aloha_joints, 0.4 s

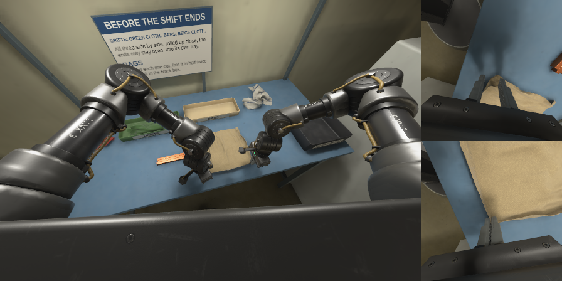R joints 85 32 -124 118 -57 -23 70, 399 -230 18, 5 2 -100, 98 19 5, 2. L joints 85 -5 -123 115 -61 -25 -39, 346 15 31, 11 -7 -99, 91 41 7, 30. Torso joints 837. Base. Head -3 57. Camera 120 -4 669, 54 -3 -84, -5 -100 0
[1.492, -0.089, -2.150, 2.016, -1.057, -0.440, -0.679, 0.28, 1.475, 0.557, -2.166, 2.063, -0.986, -0.408, 1.224, 0.02, 0.837, 0.000, 0.000, 0.000, -0.051, 1.001]

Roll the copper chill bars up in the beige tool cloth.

[1.564, 0.023, -2.132, 2.057, -1.056, -0.319, -0.836, 0.34, 1.477, 0.554, -2.165, 2.064, -0.989, -0.406, 1.227, 0.00, 0.836, 0.000, 0.000, 0.000, -0.052, 1.001]
